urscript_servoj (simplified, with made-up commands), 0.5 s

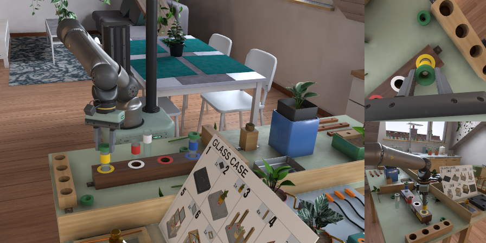R joints 66 42 72 93 -45 72 -132, 548 -185 127, 9 -6 -99, -57 -82 0, 35. Torso joints 402. Camera 1649 -369 711, -85 34 -41, 35 93 4
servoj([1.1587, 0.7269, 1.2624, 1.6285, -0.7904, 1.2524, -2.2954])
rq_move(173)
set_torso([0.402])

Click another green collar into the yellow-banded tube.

servoj([1.1645, 0.7343, 1.2846, 1.6107, -0.7864, 1.2892, -2.3010])
rq_move(196)
